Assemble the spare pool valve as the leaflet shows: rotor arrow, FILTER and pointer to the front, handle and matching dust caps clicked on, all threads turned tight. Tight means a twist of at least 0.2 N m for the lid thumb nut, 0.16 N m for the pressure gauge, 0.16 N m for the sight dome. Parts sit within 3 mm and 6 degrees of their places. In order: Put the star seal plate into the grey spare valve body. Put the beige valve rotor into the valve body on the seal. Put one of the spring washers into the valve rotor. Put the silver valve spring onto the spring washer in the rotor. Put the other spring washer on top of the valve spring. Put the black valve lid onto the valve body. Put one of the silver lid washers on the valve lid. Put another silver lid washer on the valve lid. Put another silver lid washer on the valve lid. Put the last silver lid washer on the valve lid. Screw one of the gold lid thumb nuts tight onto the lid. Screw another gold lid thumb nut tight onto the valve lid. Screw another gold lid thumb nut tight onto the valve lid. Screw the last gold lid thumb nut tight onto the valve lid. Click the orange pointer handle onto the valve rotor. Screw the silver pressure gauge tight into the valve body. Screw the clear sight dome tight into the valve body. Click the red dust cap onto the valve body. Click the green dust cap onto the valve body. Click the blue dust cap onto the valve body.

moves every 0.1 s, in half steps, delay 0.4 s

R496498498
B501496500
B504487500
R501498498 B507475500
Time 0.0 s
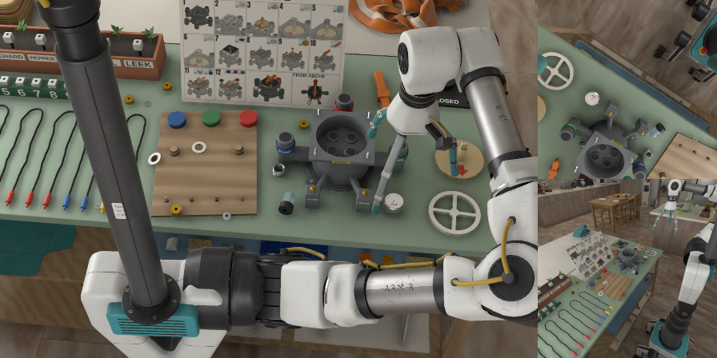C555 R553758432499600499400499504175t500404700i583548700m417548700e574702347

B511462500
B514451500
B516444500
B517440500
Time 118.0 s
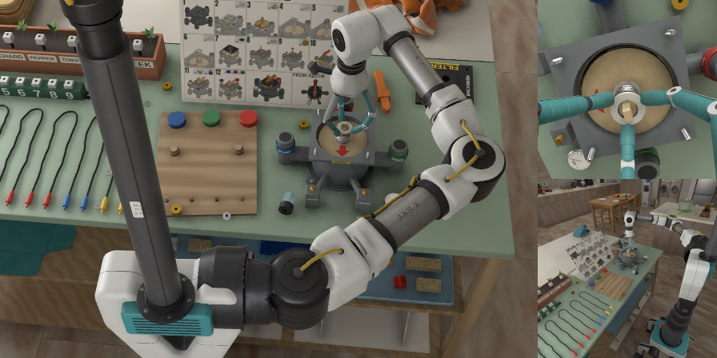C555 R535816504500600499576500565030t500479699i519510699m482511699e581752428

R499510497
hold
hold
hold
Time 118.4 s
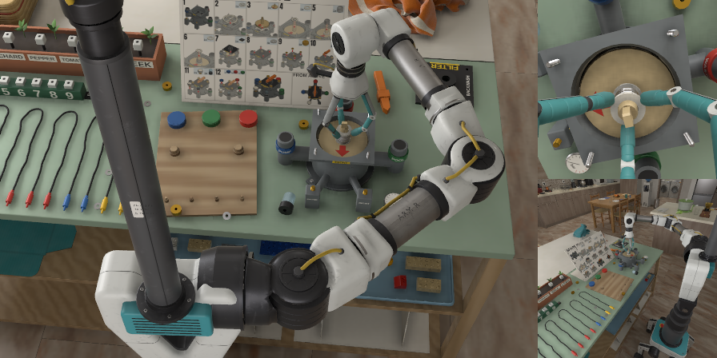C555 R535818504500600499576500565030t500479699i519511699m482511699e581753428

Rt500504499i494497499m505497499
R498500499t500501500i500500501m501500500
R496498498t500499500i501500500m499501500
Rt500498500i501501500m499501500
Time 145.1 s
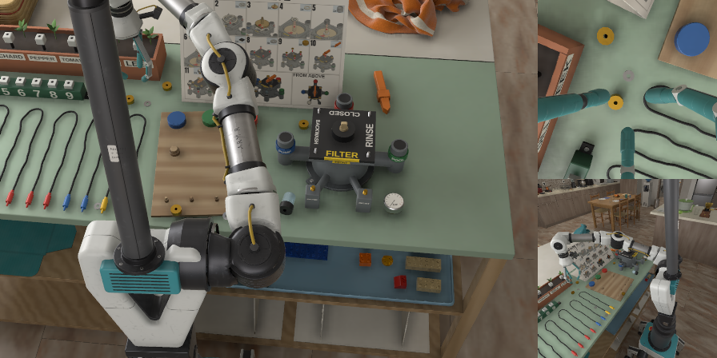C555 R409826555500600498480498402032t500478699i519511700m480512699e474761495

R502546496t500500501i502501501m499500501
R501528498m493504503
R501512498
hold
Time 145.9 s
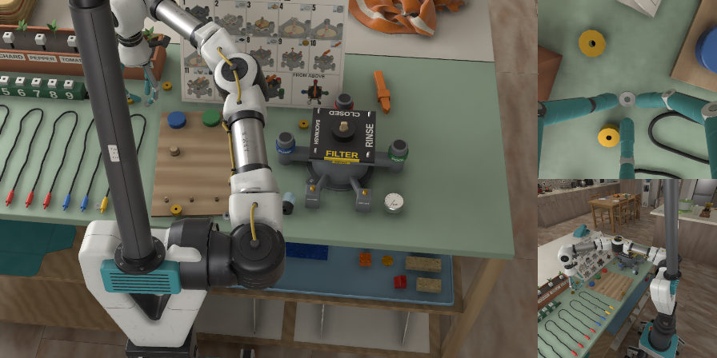C555 R410843555500600498480498402025t500481700i516509700m484509700e478769497

R504508495
R502512496
R499512497
R499512497
R499512497
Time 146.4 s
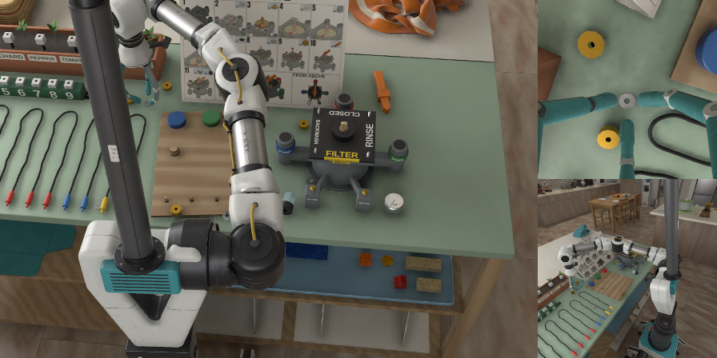C555 R410844555500600498480498402025t500481700i516509700m484509700e479769497

R499512497
R499510497
hold
R497498496
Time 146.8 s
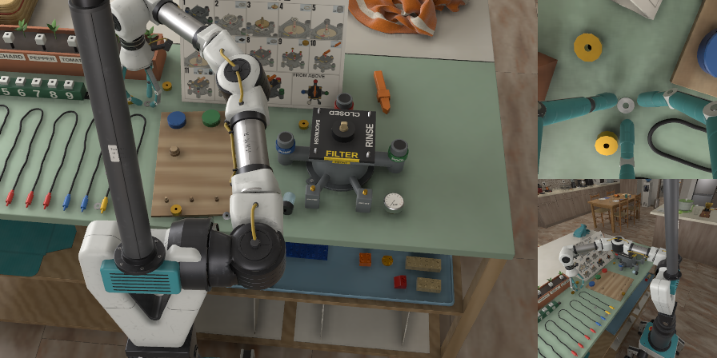C555 R411846555500600498480498402025t500481700i516509700m484509700e479770498

hold
hold
hold
hold
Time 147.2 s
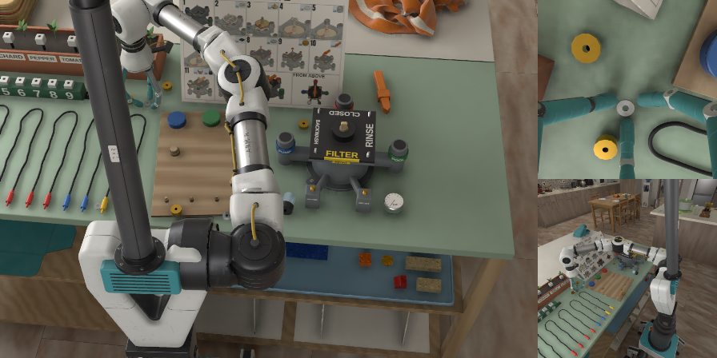C555 R411847555500600498480498402025t500481699i516509700m484509700e479771498

hold
Rt500504500i496498500m504498500
Rt500505500i495498500
R498500499t500505500i495497500m505497500
Rt500505500i495497500m505497500
Rt500505500i495497500
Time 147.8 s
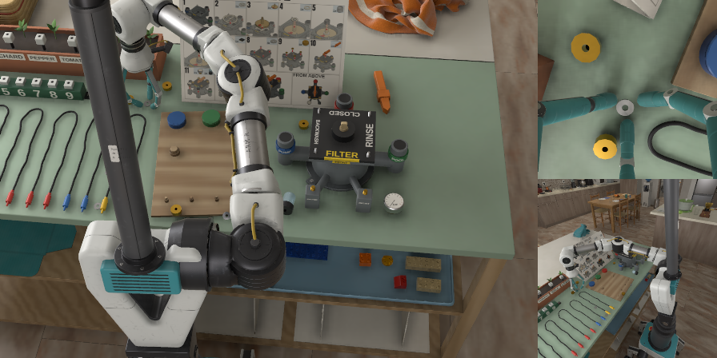C555 R411847554500600498480498402021t500483700i515508700m486508700e479771498

Rt500505500i495497500m505497500
Rt500505500i495497500m505497500
Rt500505500i495497500m505497500
Rt500502499i498499499m503499499
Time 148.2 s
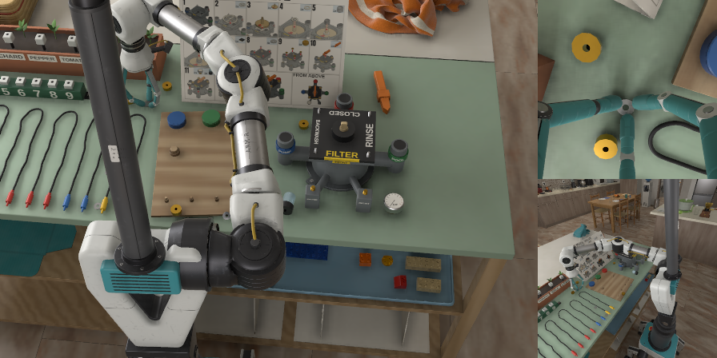C555 R411847555500600498480498402010t500489700i509505700m490506700e479771498

Rt500505498i494496497m507496497
R499496497
R499482497
R502464496
R505446494
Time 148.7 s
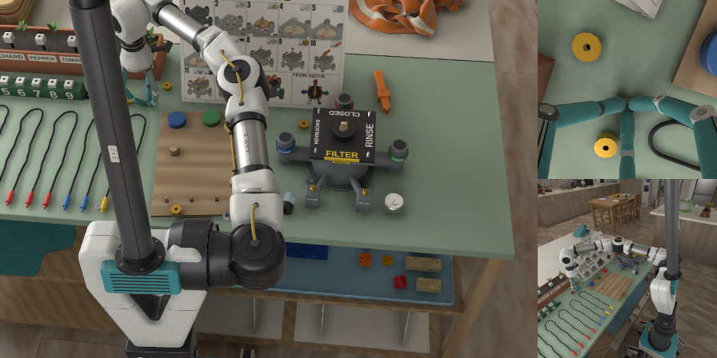C555 R411847555500600498480498402006t500491700i507504700m491505700e479771498

R518436486
R537434478
R560434469
R580438459
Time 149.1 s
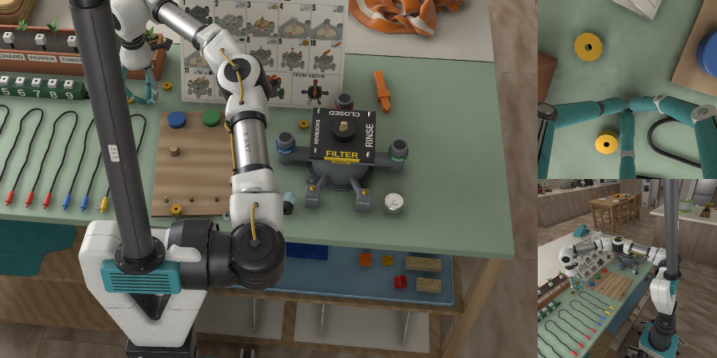C555 R411843554500600498480498402006t500491700i507504700m492505700e479769497

R592442452
R599448448
R602452445
R602456445
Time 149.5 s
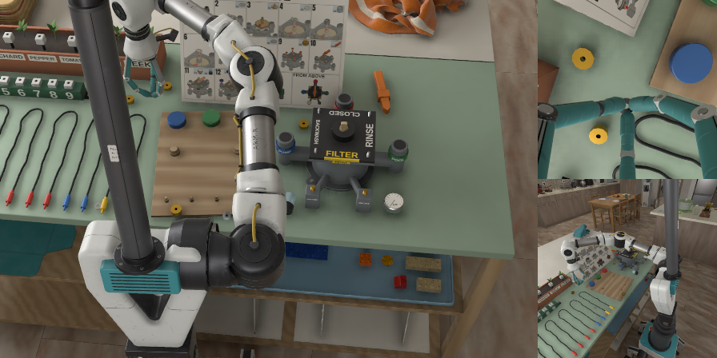C555 R419833550500600499480499402005t500491700i507504700m492505700e490762496

R605460444500500500500
R605462444
R607464445
R606466442e601490449
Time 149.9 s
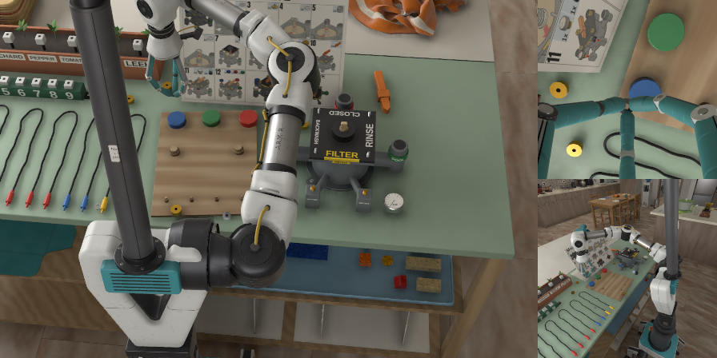C555 R436825542500600499480499402005t500491700i507504700m492505700e510757492

R608466443e600490442
R608468443
R607470445
R607472445
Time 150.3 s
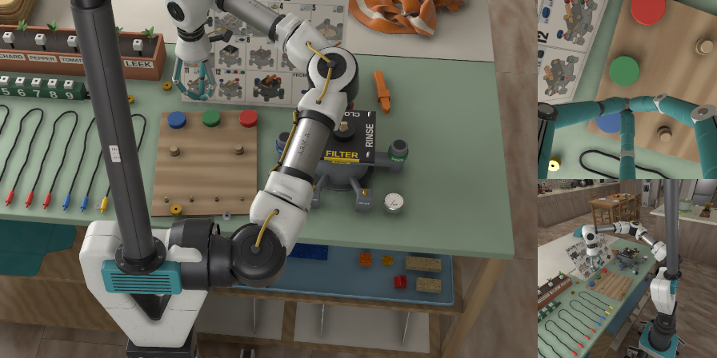C555 R456818532499600500480499402005t500491700i507504700m492505700e528754484

R607474445
R608474443
R606474442
R605476444499500497500e574512420
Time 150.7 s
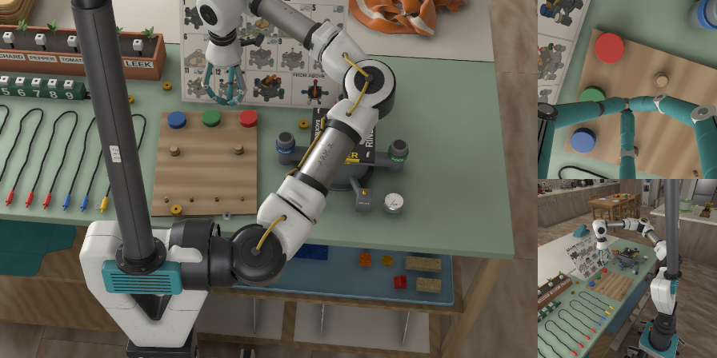C555 R472814524499600499480499402005t500491700i507504700m492505700e544754473

R605478444e570512416
R605480444
R602480445
R604482446501502498500
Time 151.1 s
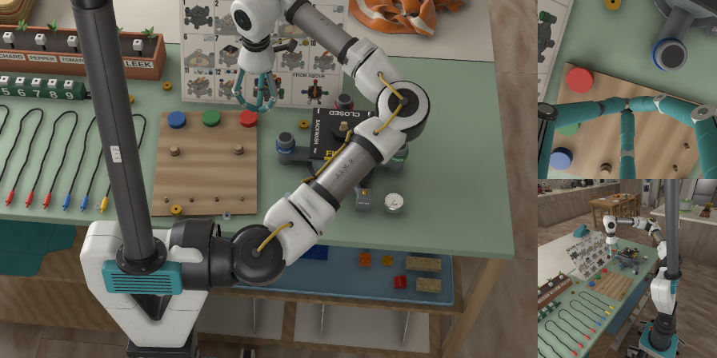C555 R492810514499600500480499402005t500491700i507504700m492505700e558756461

R601484447
R601486447
R600488446
R598492450
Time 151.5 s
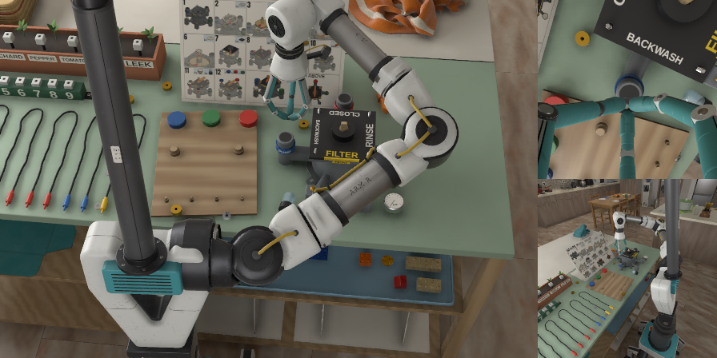C555 R510807506500600500480500402005t500491700i507504700m492505700e569759447

R595494451
R587498453
R579500456
R570504461
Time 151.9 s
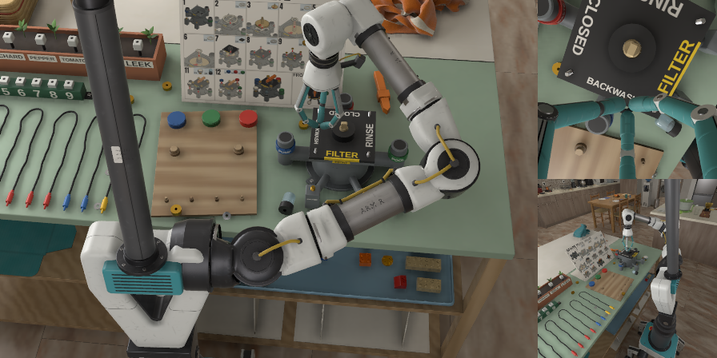C555 R527806498500600500479500402005t500491700i507504700m492505700e576765433

R561508465
R554512471
R545516475
R531518482
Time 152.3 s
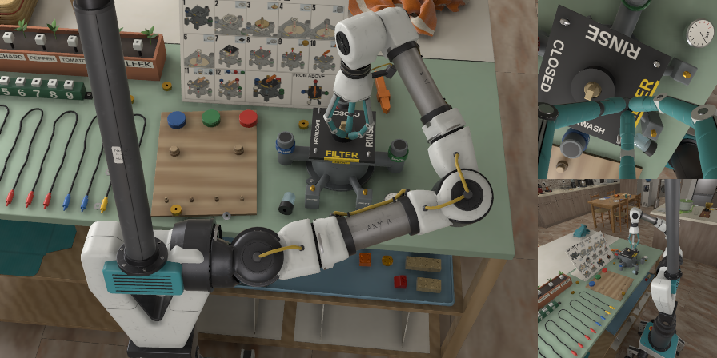C555 R540806491500600500480500402005t500491700i507504700m492505700e580770422

R518520486
R508522493
R502520496
R499512497
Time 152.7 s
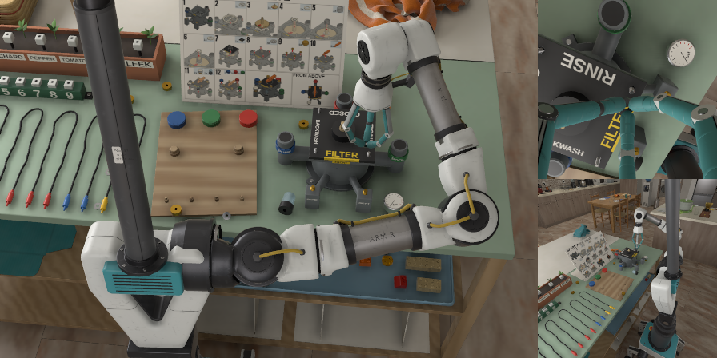C555 R548809487500600500480500402005t500491700i507504700m492505700e582774415

hold
hold
hold
hold
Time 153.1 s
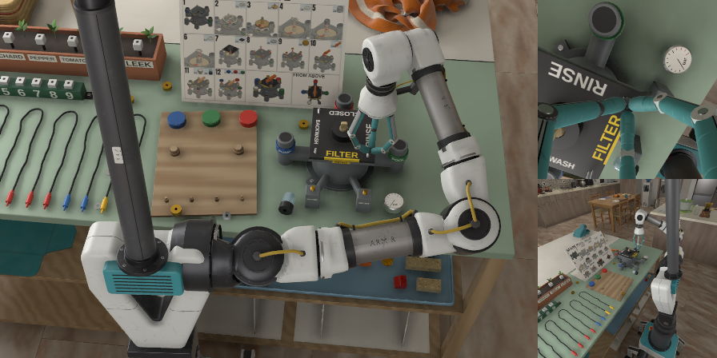C555 R549813487500600500480500402005t500491700i507504700m492505700e582776413

hold
hold
R497496501
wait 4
R496496494512500503500
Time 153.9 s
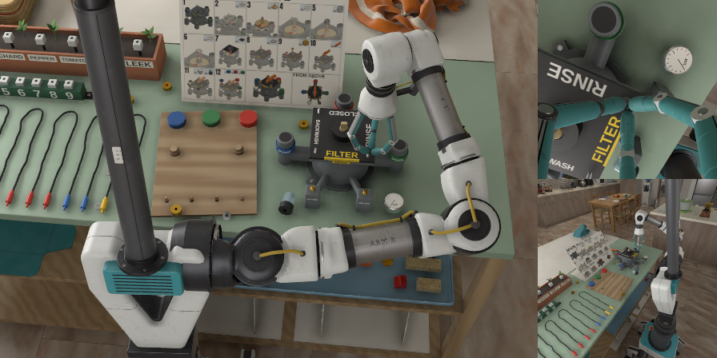C555 R549813487500600500479500402005t500491700i507504700m492505700e582776413

R498496490522500509500
R499496484533500514500
R501496485535500515500
R498498490525500512500
hold
